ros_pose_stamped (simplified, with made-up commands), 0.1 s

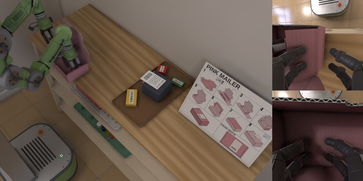R 440 -43 878, 1 0 -100, 1 100 0, 30, tips 18 -23 147, 18 23 147, -18 23 146, -18 -23 147. L 436 116 961, -2 -34 -94, 6 94 -34, 47, tips 18 32 147, 18 -31 147, -18 -31 147, -18 32 147. Base. Camera -74 -1092 2110, 42 43 -80, 71 -70 0
right_pose: {position: {x: 0.4401, y: -0.0433, z: 0.8777}, orientation: {x: 0.003, y: 1.000, z: 0.001, w: 0.004}}
right_gripper: {position: 0.0297}
right_thumb: {thumb_x: 0.0184, thumb_y: -0.0229, thumb_z: 0.1466}
right_index: {index_x: 0.0184, index_y: 0.0228, index_z: 0.1465}
right_middle: {middle_x: -0.0184, middle_y: 0.0226, middle_z: 0.1463}
right_ring: {ring_x: -0.0184, ring_y: -0.0232, ring_z: 0.1467}
left_pose: {position: {x: 0.4361, y: 0.1163, z: 0.9614}, orientation: {x: -0.032, y: -0.984, z: 0.174, w: 0.007}}
left_gripper: {position: 0.0468}
left_thumb: {thumb_x: 0.0182, thumb_y: 0.0317, thumb_z: 0.1469}
left_index: {index_x: 0.0184, index_y: -0.0311, index_z: 0.1467}
left_middle: {middle_x: -0.0184, middle_y: -0.0309, middle_z: 0.1467}
left_ring: {ring_x: -0.0184, ring_y: 0.0322, ring_z: 0.1466}
base: {forward: 0.0000, left: 0.0000, turn_left: 0.000}

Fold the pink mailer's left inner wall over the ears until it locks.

right_pose: {position: {x: 0.4364, y: -0.0452, z: 0.8683}, orientation: {x: 0.003, y: 1.000, z: -0.001, w: 0.001}}
right_gripper: {position: 0.0368}
right_thumb: {thumb_x: 0.0184, thumb_y: -0.0225, thumb_z: 0.1466}
right_index: {index_x: 0.0184, index_y: 0.0297, index_z: 0.1491}
right_middle: {middle_x: -0.0184, middle_y: 0.0228, middle_z: 0.1464}
right_ring: {ring_x: -0.0184, ring_y: -0.0255, ring_z: 0.1484}
left_pose: {position: {x: 0.4358, y: 0.1069, z: 0.9528}, orientation: {x: -0.033, y: -0.984, z: 0.174, w: 0.008}}
left_gripper: {position: 0.0480}
left_thumb: {thumb_x: 0.0182, thumb_y: 0.0321, thumb_z: 0.1472}
left_index: {index_x: 0.0184, index_y: -0.0316, index_z: 0.1468}
left_middle: {middle_x: -0.0184, middle_y: -0.0341, middle_z: 0.1473}
left_ring: {ring_x: -0.0184, ring_y: 0.0320, ring_z: 0.1470}
base: {forward: 0.0000, left: -0.0001, turn_left: 0.000}
